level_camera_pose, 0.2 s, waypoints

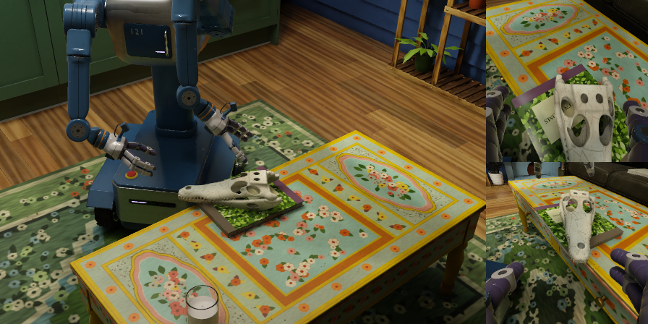R -275 1048 1536, 88 47 -1, 7 -14 -99, 100, tips 0 -59 145, 12 58 146, -12 58 147. L 13 1009 1560, 71 69 -11, -7 -9 -99, 126, tips 0 75 146, 12 -74 147, -12 -74 147. Camera 1181, 0 56 83, 100 -1 0
R431762634588547499507486401100t500500500i500500500m500500500 L503752640571569489493491401126t500500500i500500500m500500500

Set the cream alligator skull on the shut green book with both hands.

R420759640583556497506486401101 L511744647571569488493490401126t500501500
